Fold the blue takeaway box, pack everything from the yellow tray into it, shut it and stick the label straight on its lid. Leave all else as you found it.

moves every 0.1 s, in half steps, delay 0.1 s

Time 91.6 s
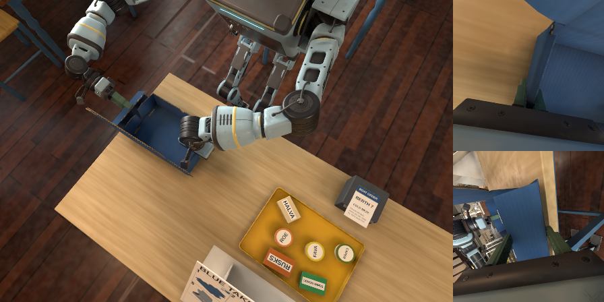C571 R404724375570556455453583530068e391687472 L473734332500600500416500554008e548662336

R528478484504500507500
R526486486505500508500
R518492491
R508496495501500502500
hold
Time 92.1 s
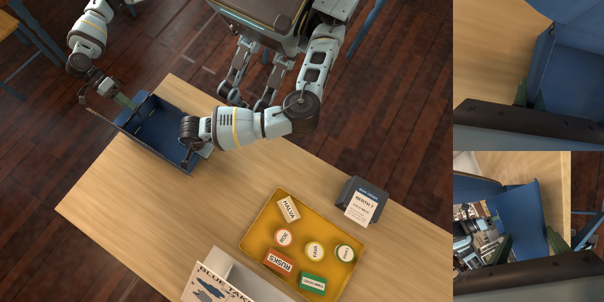C571 R409720372566562457448579533068e390684470 L473734332500600500416500554008e548662336

hold
hold
R518494491503498505500e500486488
R535490480509498513500
R545492474512500519500
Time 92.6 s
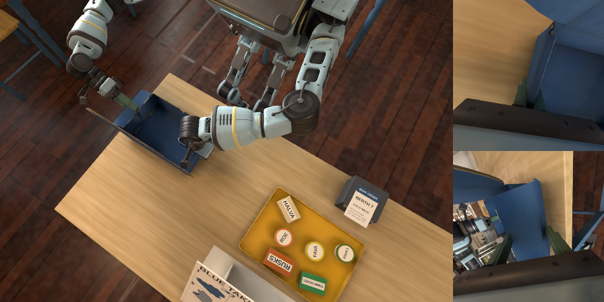C571 R411719371564565459445576535068e390683469 L473734332501600500416501554008e548662336

R543500475514500522500
R530504483516500525500
R516508492518500529500
R508510497519500530500
R506510498520498532500
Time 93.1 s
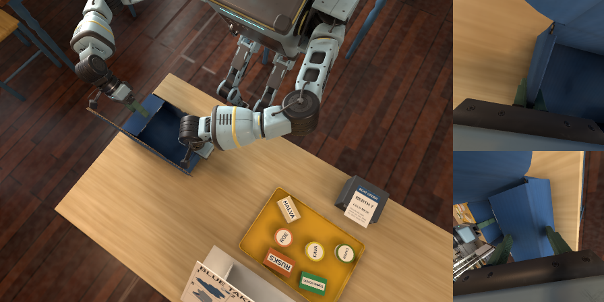C571 R418719366547583470430555545068e392676460 L473734332501600500416501555008e548662336

R503512498520498532500e513466461
R502514499519500533500e515466460
R500516500519500533500
R498516501520500532500
R495520503520500532500
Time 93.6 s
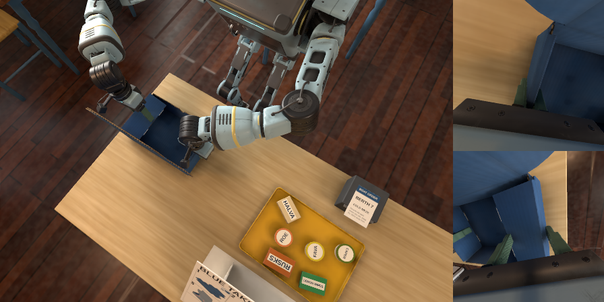C571 R419722366520597487418524552068e395668449 L473734332501600500416501554008e548662336

R493518504518500531500
R495512503512500519500
hold
hold
hold
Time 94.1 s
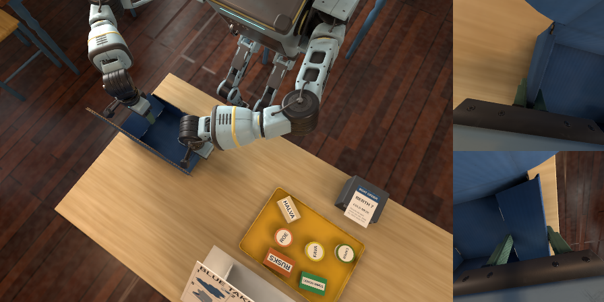C571 R418725366503600498416504554068e399665441 L473734332501600499416501554008e548662336

R495520503502500503466
R490536506504500507500
R487550509
R488552508e498516501
R495532503
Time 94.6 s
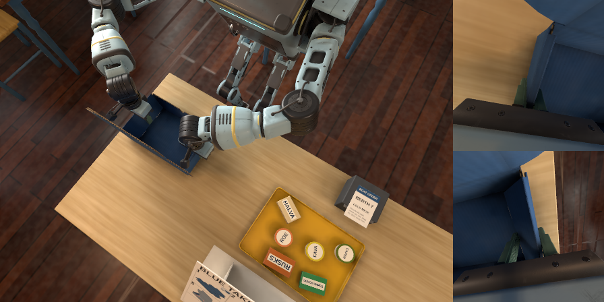C571 R416732367500600500416500554034e399667441 L473734332501600499416501554008e548662336

hold
hold
R498500501
R497500502500500500466
R490498506
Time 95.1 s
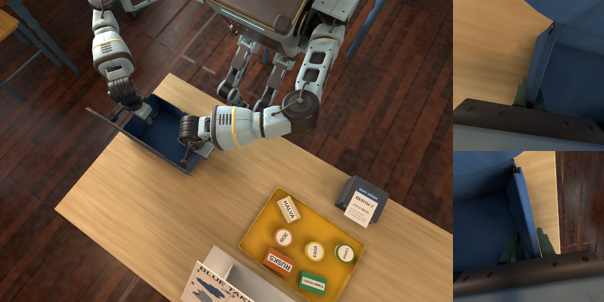C571 R416734367500600500416500554034e399668441 L473734332501600500416501554008e548662336

R485496510
R490496506
hold
hold
hold
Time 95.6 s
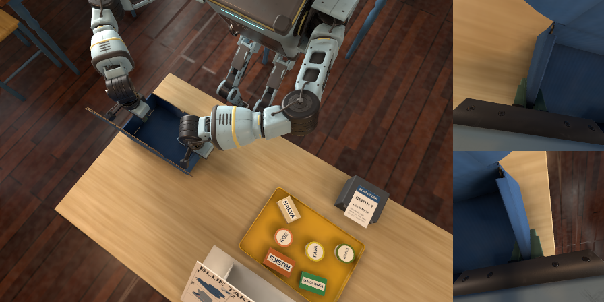C571 R414734369499600501416498554008e398668443 L473734332501600500416500554008e548662336

hold
R517490494499500498500 L516490492
R537480488500500500500 L532482484
R545476485 L542476480
R545476485 L543476482500500500500
